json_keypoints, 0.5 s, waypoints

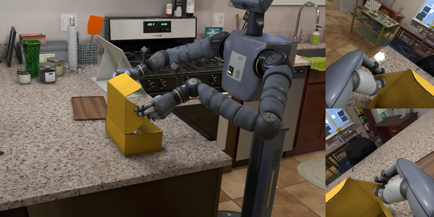R 643 -112 193, 63 60 -49, 69 -73 0, 0, tips 14 39 124, 25 51 126, 6 52 124, -10 41 56, -22 41 51. L 625 180 194, 70 -51 -50, -59 -81 0, 0, tips 14 -39 123, 24 -51 126, 7 -53 124, -10 -43 56, -22 -42 51. Base. Camera 1084 1506 735, -36 -86 -35, -93 36 6
{"right": {"points": [566.4, -184.1, 251.7, 635.7, -105.1, 193.0, 649.4, -119.6, 193.0], "thumb": [14.2, 39.1, 123.6], "index": [24.6, 51.3, 125.9], "middle": [6.1, 52.1, 123.9], "ring": [-10.0, 41.5, 56.5], "little": [-21.6, 40.7, 51.2]}, "left": {"points": [540.8, 241.2, 253.4, 619.5, 172.2, 193.8, 631.2, 188.4, 193.8], "thumb": [14.4, -39.3, 123.3], "index": [23.9, -51.4, 126.0], "middle": [6.7, -52.6, 123.9], "ring": [-10.3, -42.6, 55.9], "little": [-21.9, -41.9, 50.6]}, "base": [0.0, 0.0, 0.000]}

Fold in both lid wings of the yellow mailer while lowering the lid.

{"right": {"points": [515.2, -138.2, 228.0, 601.2, -68.2, 180.9, 612.6, -85.3, 180.8], "thumb": [18.0, 57.2, 116.3], "index": [21.0, 40.0, 121.1], "middle": [5.7, 45.5, 121.0], "ring": [-10.6, 42.6, 55.9], "little": [-21.4, 41.2, 51.2]}, "left": {"points": [495.0, 188.9, 229.3, 589.2, 130.8, 182.1, 598.2, 148.7, 182.1], "thumb": [19.1, -55.5, 117.2], "index": [20.9, -40.3, 120.9], "middle": [5.3, -48.1, 122.4], "ring": [-10.6, -42.4, 55.8], "little": [-21.4, -41.4, 50.8]}}
